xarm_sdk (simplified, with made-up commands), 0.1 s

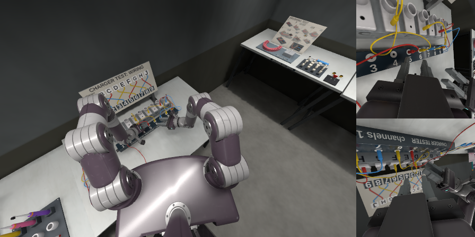R 464 48 154, 37 85 -38, -92 40 0, 32. L 465 171 121, 65 -36 -67, 12 -82 57, 32. Base. Camera 11 -10 908, 52 -8 -85, -15 -99 0
right.set_servo_cartesian([464.4, 48.0, 154.3, 179.7, 67.9, -113.8])
right.set_gripper_position(291)
left.set_servo_cartesian([464.5, 171.2, 120.8, 139.7, -29.1, 30.9])
left.set_gripper_position(289)
base.move(0.0, 0.0, 0.0)

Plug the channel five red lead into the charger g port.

right.set_servo_cartesian([464.6, 48.0, 154.2, 179.4, 67.9, -114.0])
left.set_servo_cartesian([462.2, 170.1, 122.9, 134.5, -16.5, 45.5])
base.move(-0.2, 0.0, 0.0)
